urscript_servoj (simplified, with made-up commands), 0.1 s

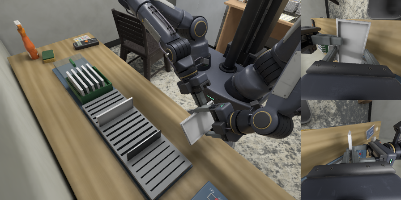R joints 13 54 61 116 -59 27 81, 357 126 967, 1 71 -71, 0 71 71, 7. L joints -15 26 -37 115 45 62 -49, 389 158 946, 0 -70 -71, 1 71 -70, 85. Torso joints 507. Base. Camera 777 316 1449, -45 -52 -73, -77 64 2
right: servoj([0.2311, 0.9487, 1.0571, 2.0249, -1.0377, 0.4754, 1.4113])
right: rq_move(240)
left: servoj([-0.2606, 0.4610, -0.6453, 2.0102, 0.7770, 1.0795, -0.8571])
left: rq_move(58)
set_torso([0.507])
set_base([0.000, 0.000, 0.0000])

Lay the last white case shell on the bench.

right: servoj([0.2279, 0.9501, 1.0572, 2.0216, -1.0358, 0.4789, 1.4114])
right: rq_move(210)
left: servoj([-0.2627, 0.4602, -0.6455, 2.0115, 0.7765, 1.0771, -0.8556])
left: rq_move(71)
